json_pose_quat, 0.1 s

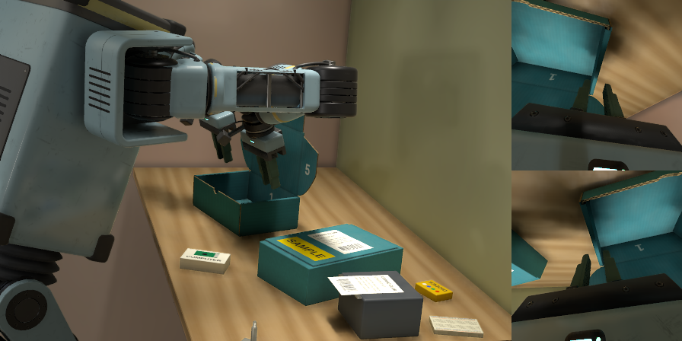R 488 -78 924, 30 -5 -95, 17 99 0, 24. L 532 150 923, 29 -4 -96, 18 98 1, 24. Base. Camera -708 -1408 1444, 63 73 -27, 77 -64 7
{"right": {"position": [0.488, -0.078, 0.924], "rotation": [0.152, 0.083, 0.985, -0.012], "gripper": 0.024}, "left": {"position": [0.532, 0.150, 0.923], "rotation": [0.149, 0.090, 0.985, -0.008], "gripper": 0.024}, "base": [0.000, 0.000, 0.000]}

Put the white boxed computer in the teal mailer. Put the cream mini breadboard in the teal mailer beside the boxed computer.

{"right": {"position": [0.488, -0.083, 0.922], "rotation": [0.150, 0.085, 0.985, -0.012]}, "left": {"position": [0.531, 0.150, 0.921]}}
